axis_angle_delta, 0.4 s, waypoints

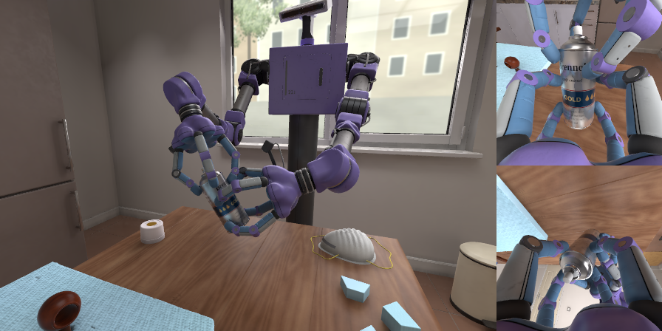R 728 -224 188, 30 41 -86, -43 86 26, 62, tips 0 -41 178, 40 0 178, 0 40 178, -42 0 178. L 726 -185 129, 9 -93 -37, -69 -32 65, 83, tips 0 52 177, 49 -7 177, 6 -50 177, -48 5 177. Camera 1252 -22 348, -96 -21 -20, -21 98 0

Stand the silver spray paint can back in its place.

right position: 0.0 0.0 0.0; gripper: 4.5; thumb: 0.0 2.3 -1.1; index: -3.0 0.0 -1.5; middle: 0.0 -3.1 -1.6; ring: 3.3 0.0 -1.6
left position: 0.1 0.1 0.0; rotation: 0.48 0.61 0.63 0.3; gripper: 9.2; thumb: 0.0 0.6 0.0; index: 0.6 0.0 0.0; middle: 0.0 -0.6 0.0; ring: -0.5 0.0 0.0
